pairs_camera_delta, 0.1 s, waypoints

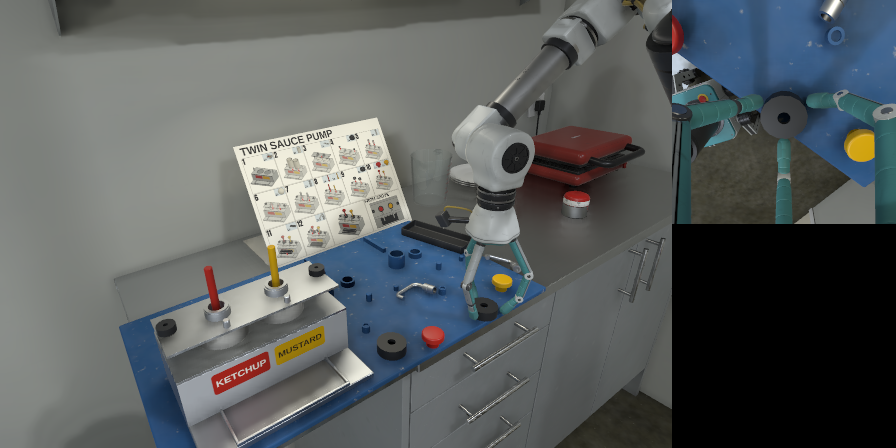R 273 150 799, 6 90 43, 74 -33 59, 53, tips 0 -32 200, 29 17 199, -29 17 199. Base. Camera 525, -6 -90 -43

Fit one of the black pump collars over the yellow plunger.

position x=+0 y=+0 z=+0 rotation rx=+0.2 ry=+0.7 rz=+0.5 grip=-9 thumb thumb_x=+0 thumb_y=+6 thumb_z=+0 index index_x=-4 index_y=-2 index_z=+0 middle middle_x=+4 middle_y=-2 middle_z=+0 | base forward=+0 left=+0 turn_left=+0.1
